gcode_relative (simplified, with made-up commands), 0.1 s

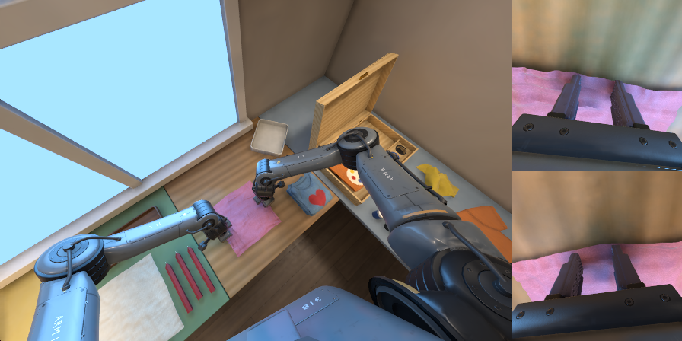R 379 -139 14, 0 0 -100, -97 -23 0, 42. L 325 81 14, 0 0 -100, 97 23 0, 43. Base. Head -25 67. Camera 213 -24 845, 36 -17 -92, -42 -91 0

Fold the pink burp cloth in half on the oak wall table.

T1 G91 G1 X-0.1 Y0.0 Z-0.6
T2 G91 G1 X-0.1 Y0.0 Z-0.9 A0.0 B0.0 C0.0 S40.1
